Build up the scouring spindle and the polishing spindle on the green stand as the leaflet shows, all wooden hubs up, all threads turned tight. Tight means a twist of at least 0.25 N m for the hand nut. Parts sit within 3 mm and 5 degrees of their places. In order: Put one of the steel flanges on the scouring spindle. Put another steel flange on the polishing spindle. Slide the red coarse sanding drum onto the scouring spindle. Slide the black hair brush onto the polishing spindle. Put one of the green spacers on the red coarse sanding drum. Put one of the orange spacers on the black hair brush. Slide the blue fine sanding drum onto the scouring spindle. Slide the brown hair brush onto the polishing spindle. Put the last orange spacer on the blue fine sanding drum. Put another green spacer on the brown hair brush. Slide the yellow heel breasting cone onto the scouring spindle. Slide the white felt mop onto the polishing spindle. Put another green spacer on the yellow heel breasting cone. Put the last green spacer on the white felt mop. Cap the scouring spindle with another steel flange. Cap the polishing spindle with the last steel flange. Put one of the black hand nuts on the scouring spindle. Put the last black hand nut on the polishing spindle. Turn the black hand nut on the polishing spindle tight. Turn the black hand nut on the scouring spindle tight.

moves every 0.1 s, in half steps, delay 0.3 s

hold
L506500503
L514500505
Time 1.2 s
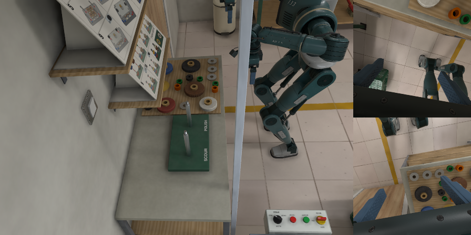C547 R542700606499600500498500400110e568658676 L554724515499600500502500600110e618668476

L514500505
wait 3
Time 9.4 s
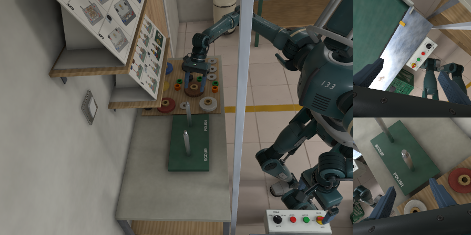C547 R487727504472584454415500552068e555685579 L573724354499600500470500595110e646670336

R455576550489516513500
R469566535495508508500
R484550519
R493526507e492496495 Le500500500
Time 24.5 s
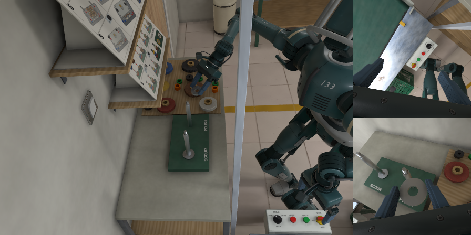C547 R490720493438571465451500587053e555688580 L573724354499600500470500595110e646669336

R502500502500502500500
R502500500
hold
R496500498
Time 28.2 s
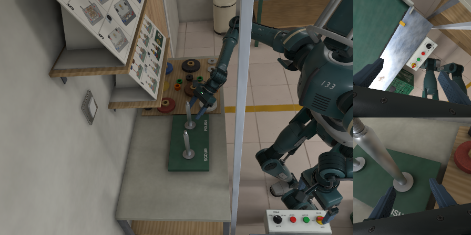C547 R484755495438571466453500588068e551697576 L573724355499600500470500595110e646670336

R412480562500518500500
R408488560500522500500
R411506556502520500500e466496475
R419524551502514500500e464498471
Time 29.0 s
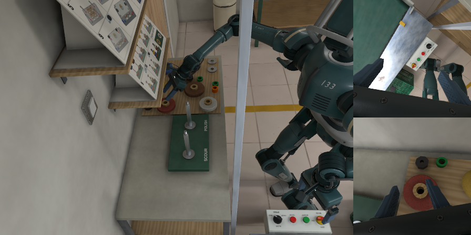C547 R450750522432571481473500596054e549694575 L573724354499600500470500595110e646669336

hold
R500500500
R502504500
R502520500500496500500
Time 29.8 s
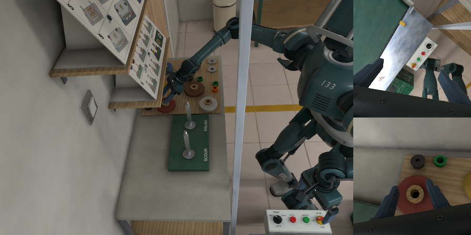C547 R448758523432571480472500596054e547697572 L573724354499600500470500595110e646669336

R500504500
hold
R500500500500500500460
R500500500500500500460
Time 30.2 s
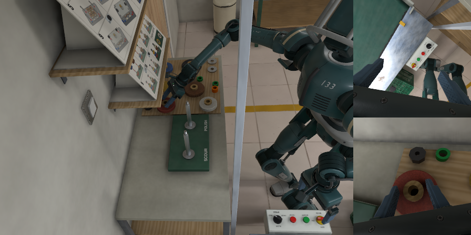C547 R448764523433571479471500596054e546699571 L573724354499600500470500595110e646669336

R500500500500500500460
R500500500500500500460
hold
hold
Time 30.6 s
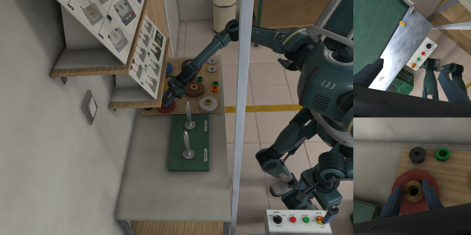C547 R448764523433571480471500596037e546699571 L573724354499600500470500595110e646669336

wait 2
R507480493
R516458481
R529438462
R543432446
R550428438500498500500e507476511
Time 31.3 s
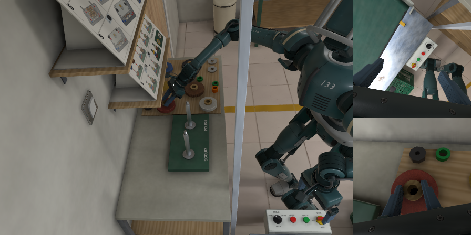C547 R449763523433571479471500596036e546698572 L573724354500600500470500595110e646669336

R552426436500494500500e508472505
R545420442500490500500
R539414449500486500500
R524404458500480500500
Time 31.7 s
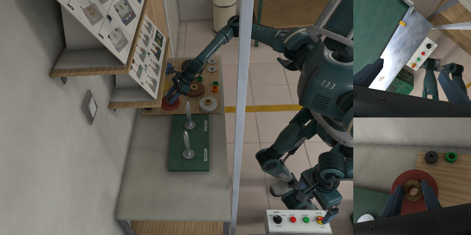C547 R457748512433571479471500596036e548694574 L573724354500600500470500595110e646669336

R514400461500476500500
R506406450498470500500
R504422434498468500500
R508446414500470500500e467470461
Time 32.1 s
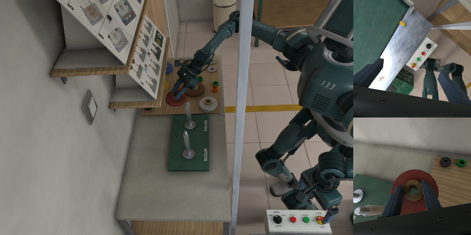C547 R466729502435571473461500592036e549689575 L573724354499600500470500595110e646670336

R513466399500472500500
R516482391500474500500
R518490391500474500500
R518492391498476502500
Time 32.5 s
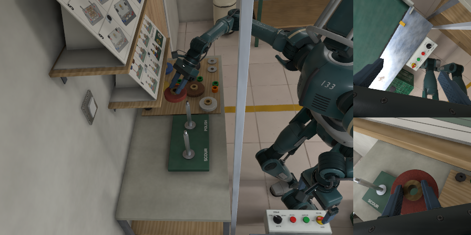C547 R468713488443571459441500581036e545683569 L573724355499600500470500595110e646670336

R516492391498476502500
R517508397500482500500e468494435
R518526409500490500500e473496439
R516532431e480502452
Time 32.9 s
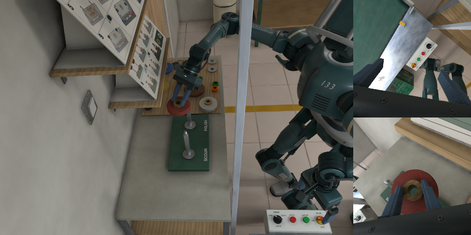C547 R472710464452571448427500568036e536681557 L573724354500600500470500595110e646670336

R512528455e487504467
R508516479
R503506494500498500500
hold
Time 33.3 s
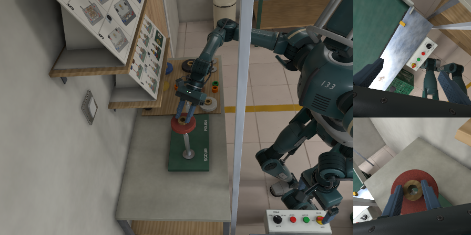C547 R475714444457571444421500561036e530680543 L573724354499600500470500595110e646670336

hold
R500514498
R500530498
R500536498
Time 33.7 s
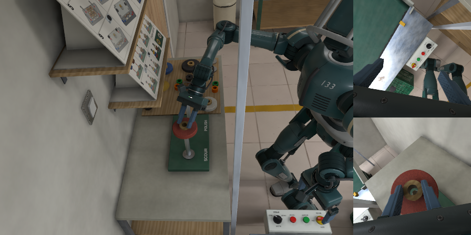C547 R476716441458571444420500560036e529681541 L573724354499600500470500595110e646670336

R500534500
R502538500
R502548500
R500566502
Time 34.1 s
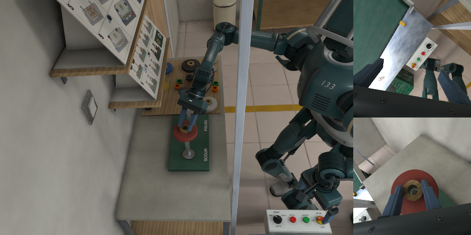C547 R476722441458571444420500560036e528683541 L573724354499600500470500595110e646670336

R500578500
R500584500e497530494
R502582500
R502576500
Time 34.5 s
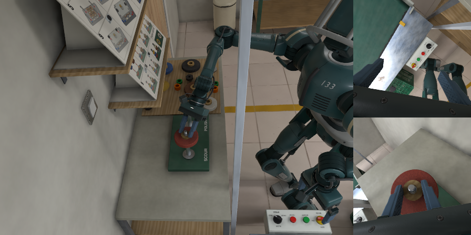C547 R476733441458571444420500560036e528688541 L573724354499600500470500595110e646670336

R500570502
R500552502
R500530500500500500518
R502512500
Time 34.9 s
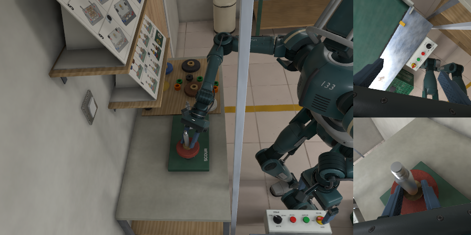C547 R476751440458571444420500560036e527696540 L573724354499600500470500595110e646670336

hold
hold
hold
hold
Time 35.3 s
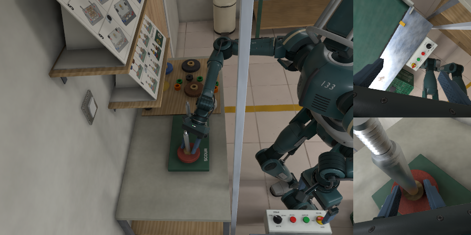C547 R476758440458571443420500560050e527700539 L573724354499600500470500595110e646670336

R507478511
R516456522
R519428532
R515412537500502500500e518452546 Le500500498
R509408551e523452552
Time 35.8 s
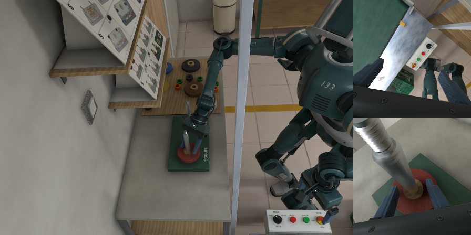C547 R477757441458571444420500560054e527699540 L573724354500600500470500595110e646670336

R504414565500504500500e531458559
R499426578
R498438590500504498500
R497450598500506498500
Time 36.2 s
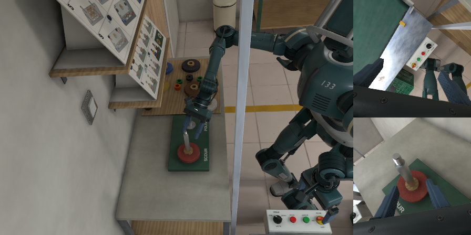C547 R480739450457571444421500561054e531690550 L573724354499600500470500595110e646670336

R497456600500506500500
R497464604500506500500
R497468606500506500500
R499474606500506500500
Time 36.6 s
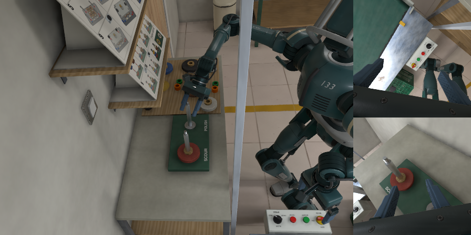C547 R480725469455571446423500564054e541686565 L573724354499600500470500595110e646670336

R499476606500506500500
R498480608500506500500
R498484610500506500500
R500488610500508498500
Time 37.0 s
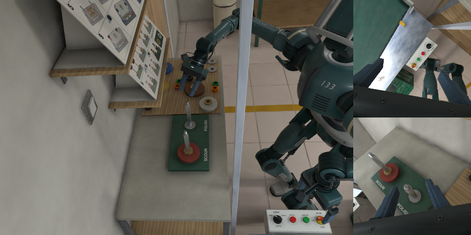C547 R479718493452571448426500568054e554688579 L573724354499600500470500595110e646670336

R502492609500508498500
R502496609500508500500
R502502611502510500500
R504510611502510500500
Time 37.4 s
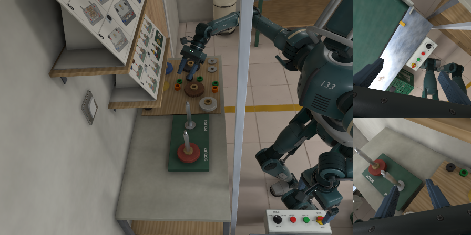C547 R479714517450571450430500571054e567691587 L573724354499600500470500595110e646670336

R506518609500510500500
R509530605500512500500
R511542601500514500500e543518510 Le500498500
R514554596500514500500
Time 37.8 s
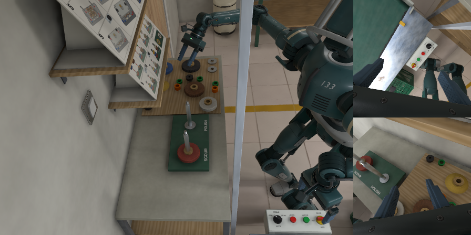C547 R479715541446571454435500576054e578694592 L573724354499600500470500595110e646670336

R514560592500514500500
R516568590500514498500
R512566587500514500500
R510564589502512500500
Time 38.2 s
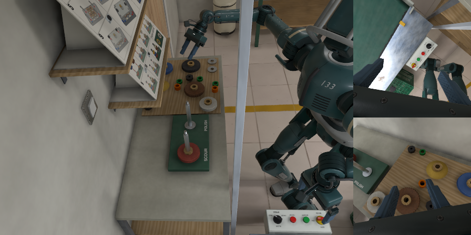C547 R482723563442570459442500582054e587697594 L573724354499600500470500595110e646670336

R508562593502512500500
R504562589500510500500e490508499
R501564580500506500500e482508496
R499560554e478508496
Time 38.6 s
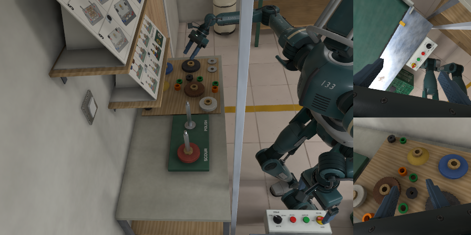C547 R484738583439571465451500587054e593698595 L573724354499600500470500595110e646670336

R499550528502502500500e486500497
R499528510
hold
hold
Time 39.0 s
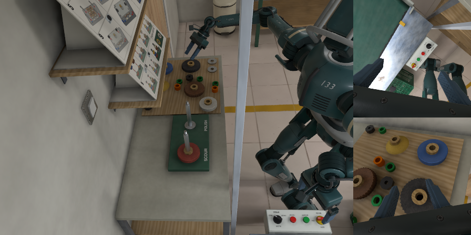C547 R485751600437571468455501589054e590700594 L573724354499600500470500595110e646670336

hold
R502522500500504500500
R504542500500506500500
R504542500
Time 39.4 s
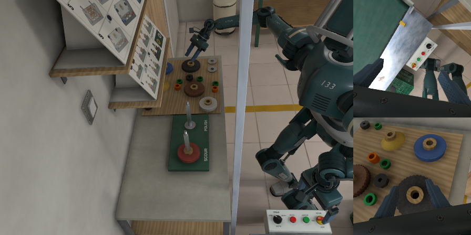C547 R484755601437571468455500589054e589700594 L573724354499600500470500595110e646670336

R502530500
R500516500
hold
hold
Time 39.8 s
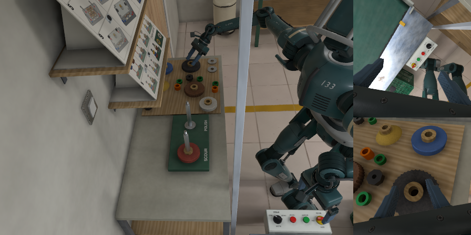C547 R485763601436571470458500591054e588700594 L573724354499600500470500595110e646670336

R500500500500500500460
R500500500500500500460
R500500500500500500460
R500500500500500500460
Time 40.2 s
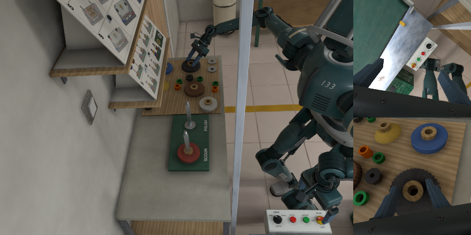C547 R485764601436571470457500591054e587700594 L573724354499600500470500595110e646670336

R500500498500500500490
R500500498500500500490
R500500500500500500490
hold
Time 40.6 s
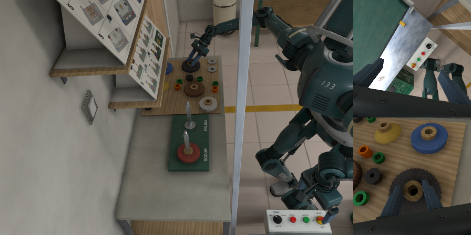C547 R485764601436571470458500591039e587700594 L573724354499600500470500595110e646670336

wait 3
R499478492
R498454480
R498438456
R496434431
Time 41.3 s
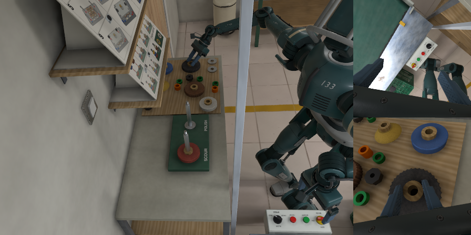C547 R485763601436571470457500591039e587700594 L573724354499600500470500595110e646670336

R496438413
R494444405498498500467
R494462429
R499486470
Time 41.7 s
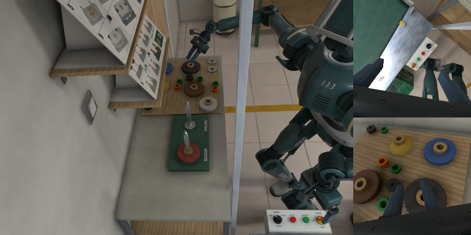C547 R484750589436571471458499591029e592698595 L573724354499600500470500595110e646670336

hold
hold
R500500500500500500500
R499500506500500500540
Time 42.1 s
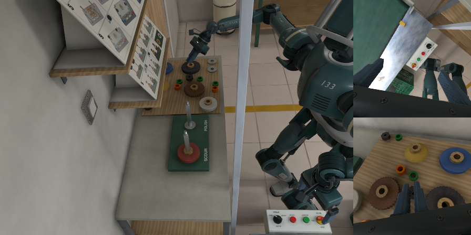C547 R484744577436571470457500590004e594697595 L573724354499600500470500595110e646670336

R500500522500500500540
R502506542500500500540
R505514561500500500540
R504526569500500500537
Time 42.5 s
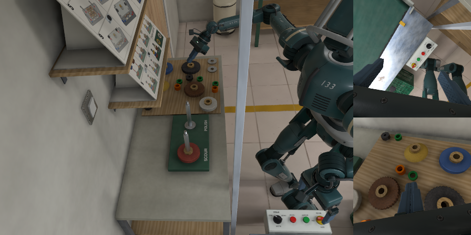C547 R484744578436571469457500590004e594697595 L573724354499600500470500595110e646670336

R502538564
R502542548
R501538528
R503528512
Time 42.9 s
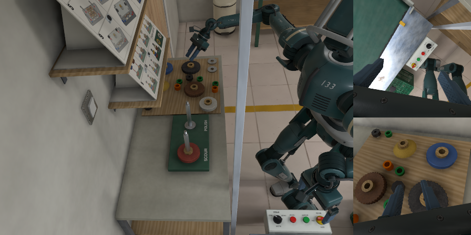C547 R484748592436571469457500590040e593697595 L573724354499600500470500595110e646670336

R502514504
hold
hold
R498520500
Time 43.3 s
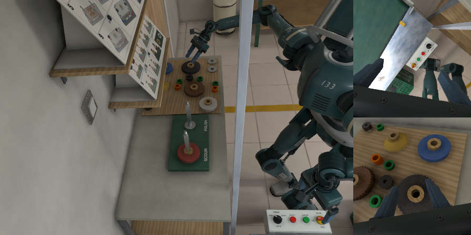C547 R485755597436571469457500590054e590698595 L573724354499600500470500595110e646670336

R498540500
R498542500
R500532500
R500518500
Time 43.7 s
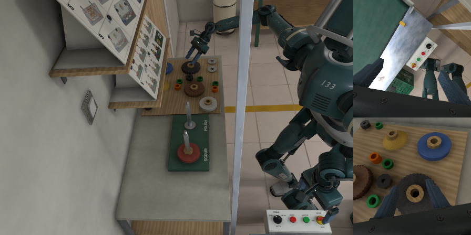C547 R485758597436571469457500590054e590698595 L573724354499600500470500595110e646670336

hold
hold
R500500500500502500460
R500500500500500500460
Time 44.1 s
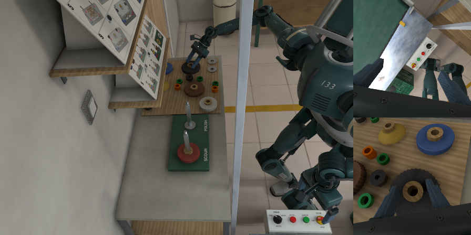C547 R484764597436571469457500590054e587698594 L573724354499600500470500595110e646670336

R500500500500500500460
R500500500500500500460
hold
hold
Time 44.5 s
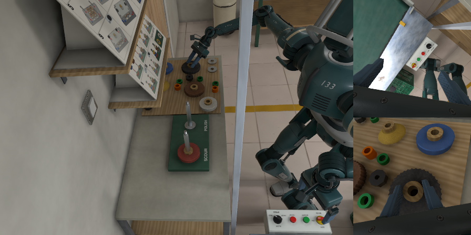C547 R484764597436571470457500590039e587698594 L573724354499600500470500595110e646670336

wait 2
R501478494
R499454484e522502504
R498436460e528500504
R494430435e524496504
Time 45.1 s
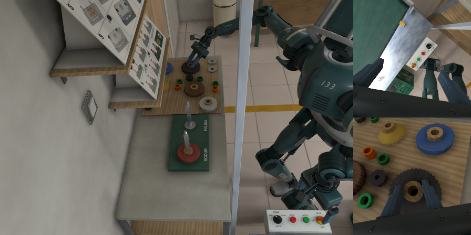C547 R484764597436571470457500590039e587698594 L573724354499600500470500595110e646670336

R493434419e518490504
R496442411e512494501
R494448405500498500500
R493450403
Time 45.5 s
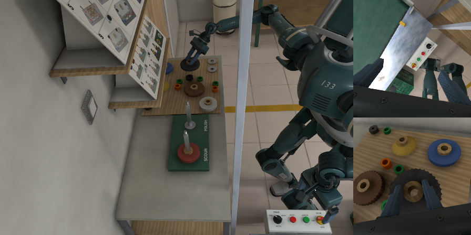C547 R484750586436571470457500590039e592697595 L573724354499600500470500595110e646670336

R493456401498498500500
R493456401498496500500
R495456401
R495458399500498500500
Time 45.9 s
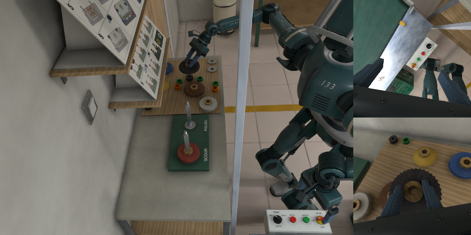C547 R483738566436571470457499590039e593696595 L573724354499600500470500595110e646670336

R493460399500498500500
R493460399500496500500
R493460399
R493462399498496500500
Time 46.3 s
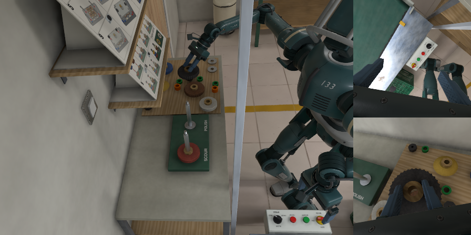C547 R482729544437571468455499589039e586694594 L573724354499600500470500595110e646670336

R493464399
R495464397500498500500e429486464
R495468397e426480457
R493472397500498500500e426476451
